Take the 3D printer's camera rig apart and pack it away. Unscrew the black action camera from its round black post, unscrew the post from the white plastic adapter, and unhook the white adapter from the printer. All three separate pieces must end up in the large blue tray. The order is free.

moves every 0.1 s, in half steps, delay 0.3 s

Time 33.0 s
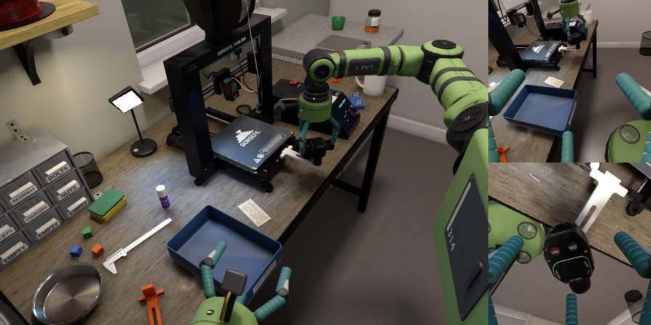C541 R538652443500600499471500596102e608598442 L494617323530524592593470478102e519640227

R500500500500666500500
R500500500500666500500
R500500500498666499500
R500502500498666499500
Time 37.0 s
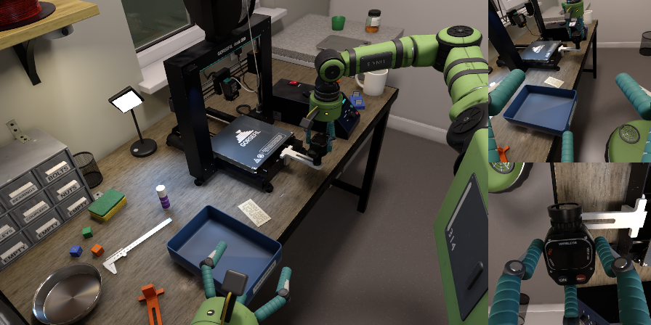C541 R545655447500600500400500506063e615590441 L494617322530524592593470478102e519640227

hold
hold
R500502500498500499518
hold
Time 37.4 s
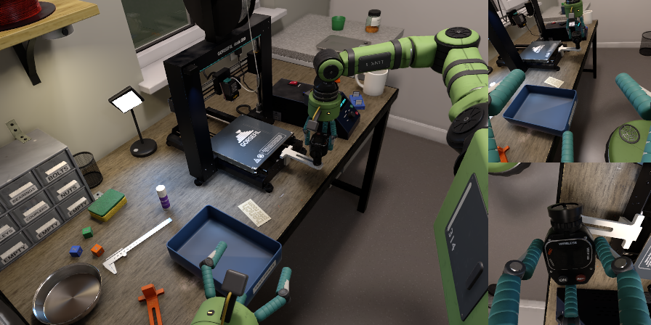C541 R545655448500600500400500492063e614591441 L494617322530524592593470478102e519640227

hold
hold
R498496499500518500521
R500490500500548500500
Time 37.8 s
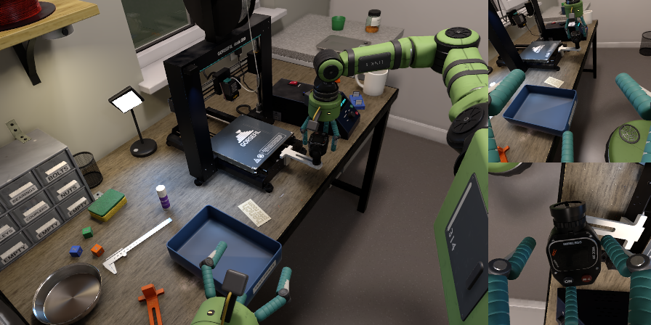C541 R545655447500600500400500492081e614591441 L494617322530524592593470478102e519640227

R500484500500588500500
R500482500500624500500
R499484502500646500500
R500490500500660500500
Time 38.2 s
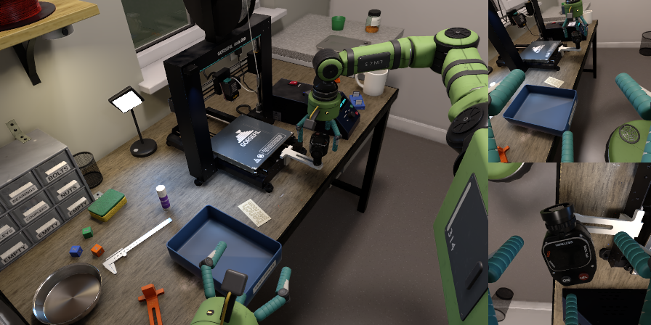C541 R545654447500600500400500504102e614591441 L494617322530524592593470478102e519640227

R500496500500664500500
R500500500498666499500
R500500500498666499500
R500500500498666499500
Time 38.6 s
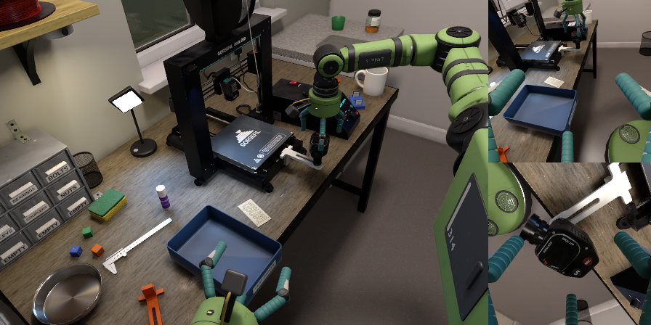C541 R545652448500600500431500572102e614591441 L494617322530524592593470478102e519640227

R500500500500666500500
R500500500501666498500
R498500499501666498500
R498500499498666499500
